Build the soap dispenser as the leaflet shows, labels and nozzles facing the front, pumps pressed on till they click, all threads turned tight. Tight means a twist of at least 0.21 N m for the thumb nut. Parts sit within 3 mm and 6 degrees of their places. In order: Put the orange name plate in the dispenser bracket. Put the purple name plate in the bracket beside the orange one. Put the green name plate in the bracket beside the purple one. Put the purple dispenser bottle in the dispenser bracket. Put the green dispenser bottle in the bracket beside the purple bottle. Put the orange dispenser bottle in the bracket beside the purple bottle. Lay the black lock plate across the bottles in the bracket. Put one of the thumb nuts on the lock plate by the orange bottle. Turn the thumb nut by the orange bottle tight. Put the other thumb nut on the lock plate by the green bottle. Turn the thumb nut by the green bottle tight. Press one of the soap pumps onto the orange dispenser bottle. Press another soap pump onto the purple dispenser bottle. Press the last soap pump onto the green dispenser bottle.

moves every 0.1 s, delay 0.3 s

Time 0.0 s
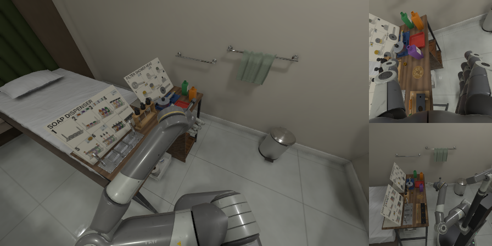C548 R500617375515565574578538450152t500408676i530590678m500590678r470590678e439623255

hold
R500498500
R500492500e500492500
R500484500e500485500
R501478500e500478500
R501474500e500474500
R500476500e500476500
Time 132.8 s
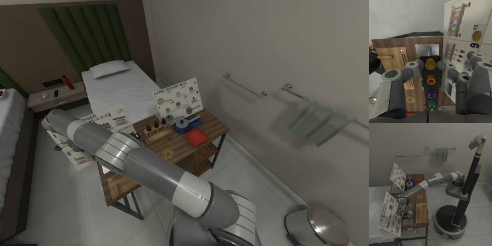C548 R365667348500600501442499581032t500471675i530595676m500526678r470596676e452583302

R500500500500451500500i500513490r500510492
R501499499500451500500i500510492r500507494
R501500499500451499500
R500500500500451499500
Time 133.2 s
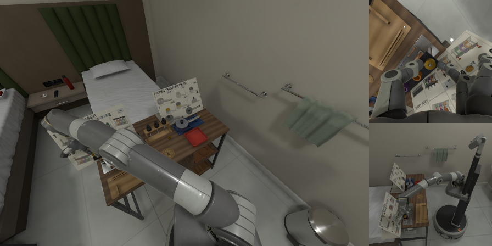C548 R365667348500600501400499509034t500470676i530619661m500528678r470621661e454582306

R500500500500451500500t500501500i500501499m500499500
R501500500500451500500t500506500m500495500
R501501499500451500500
R500502499500462500500t500505500m500495500
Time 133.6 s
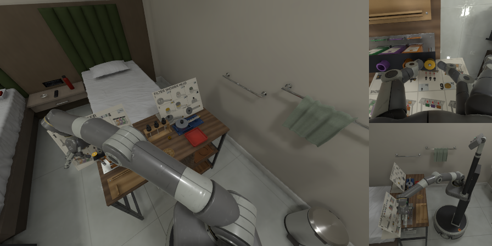C548 R365667348500600500416500445034t500470676i530624657m500528678r470624657e454582308

R500502500500482500500t500503499m500497499
R500501500500507500500t500507497i500495504m500490496r500497502
R499501500500531500500t500509496i500493506m500488495r500493506
R499500500500545500500t500510496i500492506m500486495r500492506
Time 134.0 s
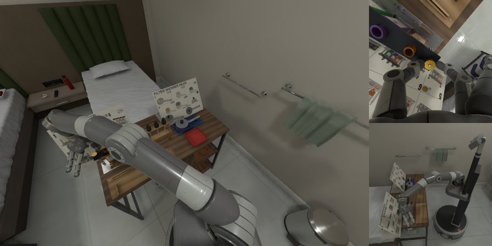C548 R365667348499600500465500406025t500474676i530624657m500523678r470624657e456582310

R500499500500550500500t500513495i500492506m500482493r500492506
R500499500500550500500t500516494i500492506m500478491r500492506
R500499500500549501500i500492505r500492505
R500499500500549501500t500517494i500492505m500477491r500492505
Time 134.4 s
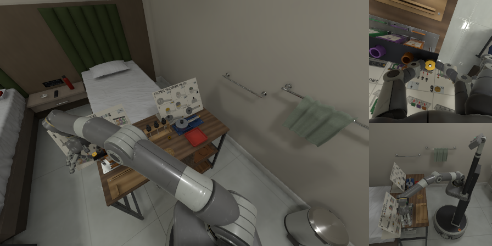C548 R365667348500600500425500434022t500476675i530617663m500520677r470617663e455583309

R500499501500549500500i500492505r500492505e496502491
R500499501500549500500t500516494i500492505m500478491r500492505
R500499500500549500500t500515495i500492504m500479492r500492505
R501499501500550501500i500492504m500480492r500493504
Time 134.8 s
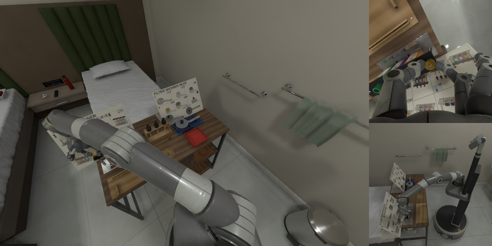C548 R365667348500600500400500505021t500476675i530608669m500520677r470608670e454582307

R501499501500550501500t500514495i500493504
R501499500500551500500m500481493r500498501
R501499501500552500500t500513496m500481493r500499500
R501499500500551501500m500482493
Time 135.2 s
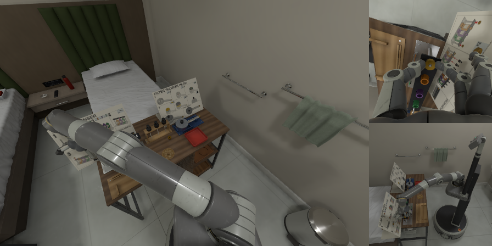C548 R365667349500600501432499573021t500476675i530598674m500520677r470599675e452583303

R501499500500551501500t500512496r500499500
R501499500500548500500t500509497m500487495r500499500
R501498500500530500500t500503499m500495499
R501498500500507500500t500499500m500501500r500501500
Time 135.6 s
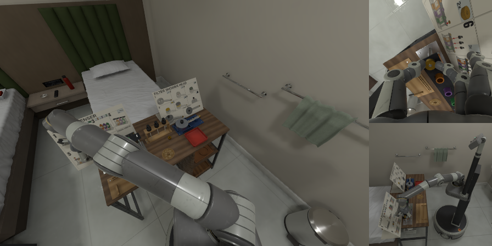C548 R365667349499600501504499600021t500476675i530595677m500521677r470597675e451583301

R501497500500480500500t500498500m500502500
R500497500500458500500t500497500m500503500
R500498500500449500500t500497500m500503500
R500500500500448500500
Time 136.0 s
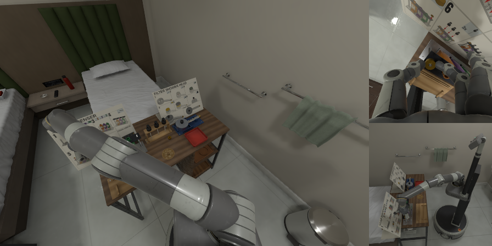C548 R365667349500600501527499596025t500474676i530595677m500523677r470597675e450583300

R500500500500448499500
R500500499500448499500t500499500i500515492m500502500r500513492
R500500500500449500500t500499500i500519490r500520488
R500500500500451500500t500499500i500518489m500502500r500520487
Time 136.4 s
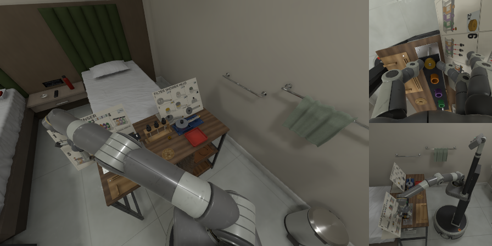C548 R365667349500600501460499591030t500472676i530595677m500525678r470598675e452583302

R501499499500451500500t500499500i500513490r500514489
R500500499500451499500t500499500i500510492
R500500499500451499500i500510492r500508493
R501501500500451500500r500509492
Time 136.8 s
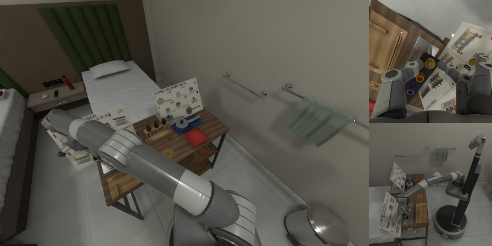C548 R365667348499600500407499536033t500471676i530613667m500527678r470617663e453582305

R501499500500451500500
R501499499500451500500t500501500i500501499r500504497
R500501499501451500500t500505500m500496501
R500501500501451499500
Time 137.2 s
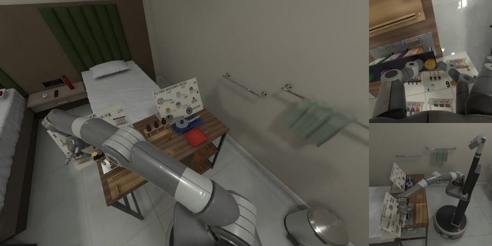C548 R365667348500600500408500462034t500470676i530624658m500528678r470622659e454582307

R501500500500462499500t500505500m500496500
R500502500500482500500t500502499m500497499
R500502500500507500500t500507498i500496504m500489496r500496504
R500500499500531500500t500512495i500493506m500481492r500493506
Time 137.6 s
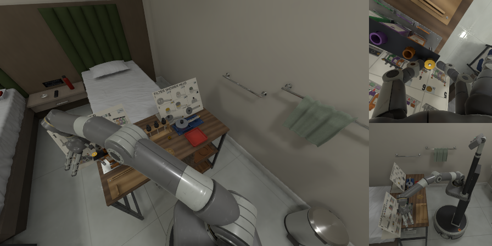C548 R365667348500600501458501409028t500473676i530624657m500525678r470624657e455582310

R500500499500546500500t500515494i500493506m500478491r500493506
R500499500500550501500t500516494i500492506m500479492r500492506
R500499500500549501500i500492506r500492506
R500499500500549501500i500492506m500478492r500492506
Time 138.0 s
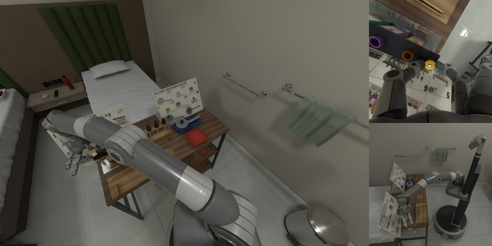C548 R365667348500600501439501421021t500475675i530620661m500520677r470620661e455583309

R500499500500549501500i500492505m500479492r500492505
R500499500500549500500t500515495i500492505r500492505
R500499501499549500500t500514495i500493504m500480492r500493504e495504492
R500499501500549501500t500513496i500493504m500481493r500492504
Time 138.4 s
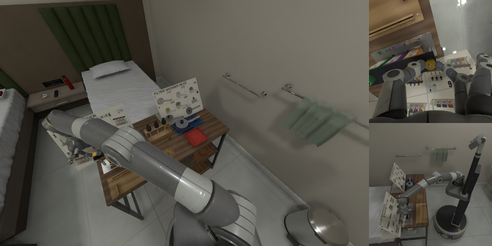C548 R365667348500600501400500495021t500476675i530610669m500520677r470610669e454582307

R500499500500550501500i500494503m500482493
R501499500500550500500t500512496i500495502m500483494r500494503
R501499500500551500500i500496502r500494503
R501499500500551501500t500511496i500496502m500484494
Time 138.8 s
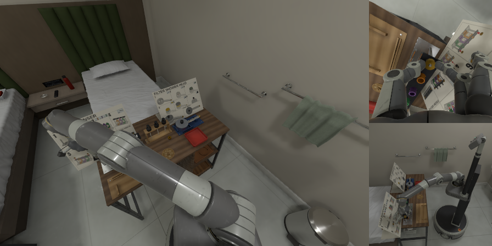C548 R365667349500600501419499558021t500476675i530602673m500520677r470602673e452583304

R501499500500552501500i500496502m500485494
R501499500500552500500t500510497i500497501
R501499500500548500500m500486495
R501499500500529500500
